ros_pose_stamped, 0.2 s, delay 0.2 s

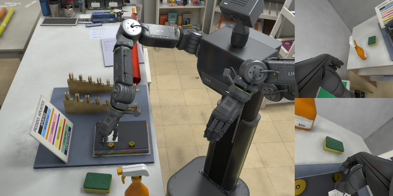R 621 -119 75, -1 0 -100, 99 13 -1, 27, tips 13 19 104, 20 59 105, 5 59 105, -8 34 55, -18 33 50. L 444 222 306, 0 0 -100, -100 0 0, 81, tips 13 10 103, 18 -89 104, 3 -90 105, -11 -90 102, -24 -88 86. Base. Camera 1038 564 990, -50 -56 -66, -75 66 1
right_pose: {position: {x: 0.6208, y: -0.1190, z: 0.0755}, orientation: {x: -0.659, y: -0.752, z: 0.002, w: 0.002}}
right_gripper: {position: 0.0269}
right_thumb: {thumb_x: 0.0126, thumb_y: 0.0195, thumb_z: 0.1042}
right_index: {index_x: 0.0201, index_y: 0.0587, index_z: 0.1051}
right_middle: {middle_x: 0.0052, middle_y: 0.0592, middle_z: 0.1053}
right_ring: {ring_x: -0.0083, ring_y: 0.0341, ring_z: 0.0554}
right_little: {little_x: -0.0180, little_y: 0.0329, little_z: 0.0498}
left_pose: {position: {x: 0.4435, y: 0.2221, z: 0.3059}, orientation: {x: 0.707, y: -0.707, z: 0.000, w: 0.001}}
left_gripper: {position: 0.0806}
left_thumb: {thumb_x: 0.0126, thumb_y: 0.0103, thumb_z: 0.1033}
left_index: {index_x: 0.0178, index_y: -0.0890, index_z: 0.1043}
left_middle: {middle_x: 0.0034, middle_y: -0.0895, middle_z: 0.1052}
left_ring: {ring_x: -0.0106, ring_y: -0.0901, ring_z: 0.1021}
left_little: {little_x: -0.0237, little_y: -0.0879, little_z: 0.0857}
base: {forward: 0.0000, left: 0.0000, turn_left: 0.000}

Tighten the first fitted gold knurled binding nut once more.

right_pose: {position: {x: 0.6200, y: -0.1181, z: 0.0685}, orientation: {x: -0.639, y: -0.770, z: 0.003, w: 0.002}}
right_gripper: {position: 0.0270}
right_thumb: {thumb_x: 0.0128, thumb_y: 0.0197, thumb_z: 0.1042}
right_index: {index_x: 0.0199, index_y: 0.0586, index_z: 0.1048}
right_middle: {middle_x: 0.0052, middle_y: 0.0600, middle_z: 0.1050}
right_little: {little_x: -0.0178, little_y: 0.0329, little_z: 0.0499}
